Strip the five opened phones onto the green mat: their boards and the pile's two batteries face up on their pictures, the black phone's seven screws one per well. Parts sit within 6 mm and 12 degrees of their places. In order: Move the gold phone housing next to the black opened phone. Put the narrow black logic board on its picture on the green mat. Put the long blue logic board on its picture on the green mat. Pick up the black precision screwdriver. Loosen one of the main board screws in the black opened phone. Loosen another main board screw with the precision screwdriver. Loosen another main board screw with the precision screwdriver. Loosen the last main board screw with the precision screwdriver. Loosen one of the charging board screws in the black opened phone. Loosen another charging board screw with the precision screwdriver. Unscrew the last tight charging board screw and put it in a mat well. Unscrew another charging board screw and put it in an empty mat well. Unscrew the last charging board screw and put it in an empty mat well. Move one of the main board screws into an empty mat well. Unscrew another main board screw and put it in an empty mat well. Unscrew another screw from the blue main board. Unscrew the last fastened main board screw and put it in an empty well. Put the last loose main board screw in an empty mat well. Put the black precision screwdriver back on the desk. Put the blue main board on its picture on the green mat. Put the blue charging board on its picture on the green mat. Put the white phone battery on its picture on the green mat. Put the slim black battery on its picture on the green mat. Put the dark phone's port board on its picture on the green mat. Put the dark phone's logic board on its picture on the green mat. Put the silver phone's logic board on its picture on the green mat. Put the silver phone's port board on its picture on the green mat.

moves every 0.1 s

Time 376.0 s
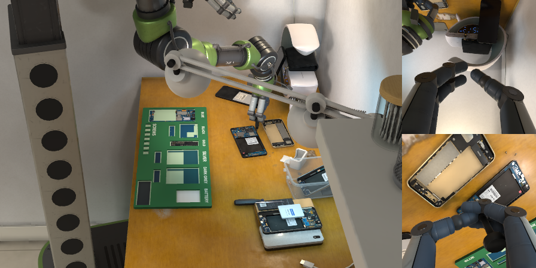C536 R543753616495599485467485407000t500504625i512499628m488504627e479661557 L524689662576564491508504600004t500511646i512490647m488490647e394654653

R490501502500433500500
R488501500501427501500
R488501498501424501500
R488501495501423501500
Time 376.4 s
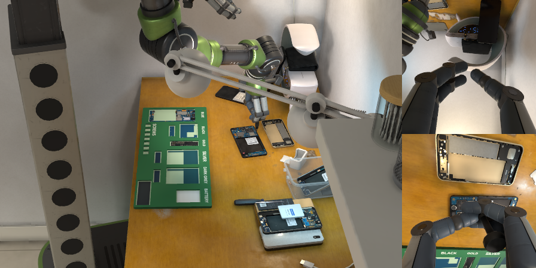C536 R540753616508599486547484413000t500504625i512499628m488504627e482660559 L524689662576564491508504600004t500511646i512490647m488490647e394654653

R489501492501423501500
R491501490500423501500
R494501488500423502500
R496501488499423502500
